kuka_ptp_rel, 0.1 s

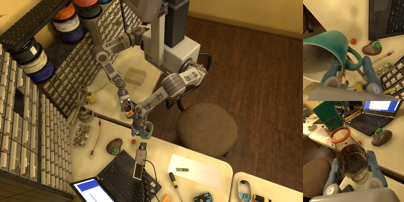R joints 90 19 8 110 -64 18 -105, 343 -48 133, 43 82 -37, 88 -47 0, 58. L joints 128 7 22 102 20 -20 68, 427 146 194, 12 -7 -99, 92 -37 14, 41. Torso joints 595. Base. Camera 683 548 1282, -36 -39 -85, -70 71 -2

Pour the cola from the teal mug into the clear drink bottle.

R: GRIP(48.2)
L: PTP_REL {A1 -3.35, A2 1.26, A3 -1.20, A4 -1.47, A5 -0.13, A6 1.02, A7 1.04}
L: GRIP(31.7)
